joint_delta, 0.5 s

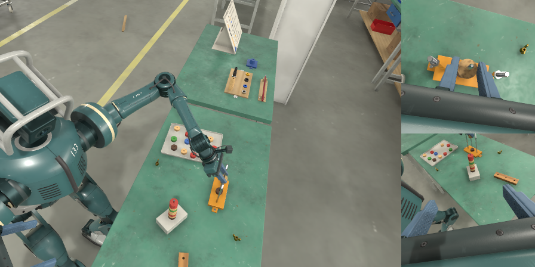R joints 50 68 6 128 -53 83 -7, 303 -199 354, 29 81 -50, 95 -31 4, 110. L joints -49 118 42 104 -109 54 63, 559 396 134, 59 18 -79, 28 -96 0, 30. Torso joints 258. Base. Camera 683 -264 1045, -26 64 -72, 86 50 14

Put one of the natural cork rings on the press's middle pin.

R499500500500500500500500 L446547397496392379640470 B500500500
